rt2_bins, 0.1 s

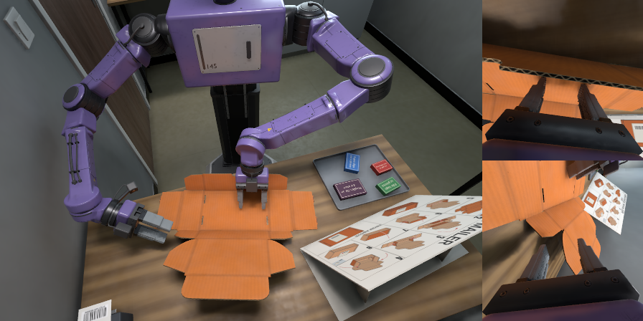R 608 -198 935, 25 87 -44, -18 48 86, 55. L 504 45 860, 42 -4 -91, 9 100 0, 61. Base. Camera 839 36 1579, -57 -2 -82, 3 100 -5

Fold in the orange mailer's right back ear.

0 131 128 124 114 133 125 213 128 128 128 128 128 128 93 128 128 128
